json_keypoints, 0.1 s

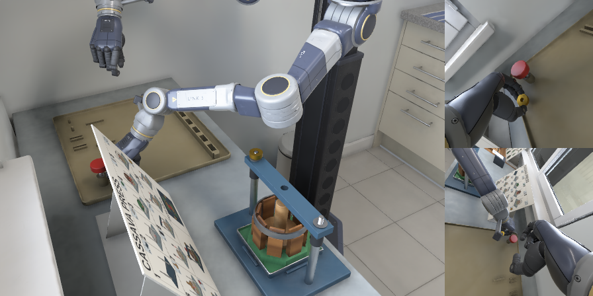R 574 -102 274, 0 0 -100, 52 85 0, 20, tips 16 23 106, 17 71 108, 6 43 74, -10 41 66, -21 39 60. L 643 28 38, 0 0 -100, -100 8 0, 20, tips 15 -27 124, 24 -64 125, 6 -60 125, -10 -40 58, -21 -41 53. Base. Camera 860 855 725, -43 -68 -59, -84 54 -1
{"right": {"points": [574.4, -101.8, 393.8, 564.1, -118.8, 273.8, 584.8, -85.1, 273.8], "thumb": [16.4, 22.6, 106.5], "index": [16.7, 71.2, 108.1], "middle": [6.3, 43.2, 74.1], "ring": [-9.8, 40.6, 65.8], "little": [-21.0, 39.3, 59.8]}, "left": {"points": [642.8, 27.3, 158.5, 623.6, 29.2, 38.4, 663.0, 26.1, 38.6], "thumb": [14.8, -27.3, 124.2], "index": [24.2, -63.7, 125.1], "middle": [5.8, -59.8, 124.7], "ring": [-9.6, -40.2, 58.3], "little": [-21.4, -40.6, 52.9]}, "base": [0.0, 0.0, 0.000]}

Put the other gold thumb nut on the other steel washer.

{"right": {"points": [574.0, -101.5, 393.8, 563.6, -118.8, 273.9, 584.5, -84.7, 273.8], "thumb": [16.4, 22.5, 106.5], "index": [16.6, 71.1, 108.1], "middle": [6.3, 43.2, 74.2], "ring": [-9.8, 40.6, 65.4], "little": [-21.6, 39.3, 59.4]}, "left": {"points": [632.7, 32.8, 203.7, 620.6, 34.1, 83.7, 645.3, 32.4, 83.7], "thumb": [15.9, -45.2, 119.2], "index": [22.9, -55.5, 122.4], "middle": [5.8, -51.8, 121.7], "ring": [-9.6, -40.9, 56.9], "little": [-21.2, -40.8, 52.2]}, "base": [-0.1, 0.0, 0.000]}
